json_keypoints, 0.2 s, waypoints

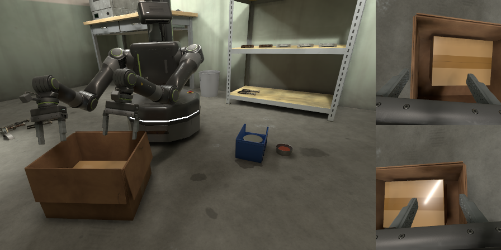R 725 -272 295, 43 15 -89, 7 -99 -13, 74. L 684 -29 298, 30 -15 -94, -3 -99 14, 103. Camera 1341 294 616, -91 -9 -39, -8 100 -4
{"right": {"points": [673.6, -289.8, 402.2, 721.4, -225.6, 301.1, 728.3, -318.9, 289.2]}, "left": {"points": [648.3, -11.5, 411.1, 682.2, -89.9, 306.7, 686.0, 31.9, 289.1]}}

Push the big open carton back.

{"right": {"points": [705.8, -323.2, 377.2, 746.7, -284.8, 264.6, 746.9, -360.5, 264.3]}, "left": {"points": [648.1, 22.7, 378.6, 689.7, -15.3, 266.0, 689.1, 60.4, 265.7]}}
